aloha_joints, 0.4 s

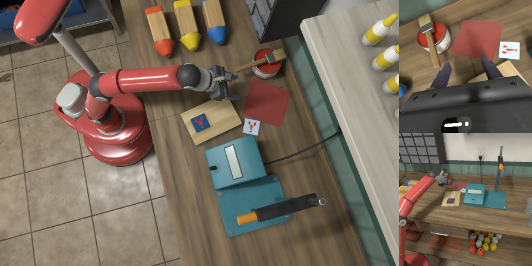R joints -20 18 7 56 9 59 167, 619 302 946, 59 47 -66, 61 -79 -2, 70. Torso joints 175. Camera 704 -98 1866, -12 19 -97, 87 50 -1
[-0.352, 0.306, 0.120, 0.977, 0.153, 1.029, 2.919, 0.64, 0.175]

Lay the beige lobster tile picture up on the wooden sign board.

[-0.398, 0.335, -0.101, 1.036, 0.138, 0.909, 3.015, 0.64, 0.175]
